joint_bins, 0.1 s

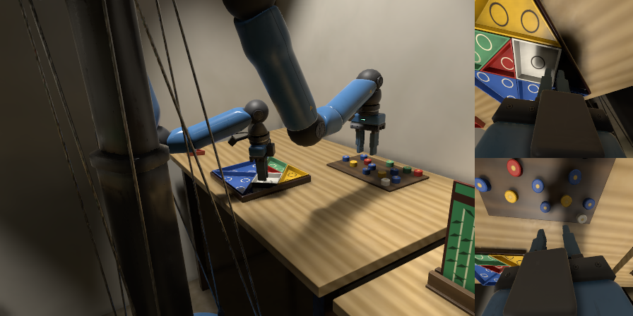R joints 15 21 89 0 -110 -1, 540 -342 108, 0 0 -100, -25 -97 0, 35. L joints -51 2 105 -6 -105 -25, 332 -63 55, 10 3 -99, -96 -26 -11, 12. Torso joints 716. Base. Camera -558 -607 485, 77 55 -33, 56 -83 -9

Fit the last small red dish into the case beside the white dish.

128 128 128 128 128 128 95 140 121 138 133 124 117 61 128 128 128 128
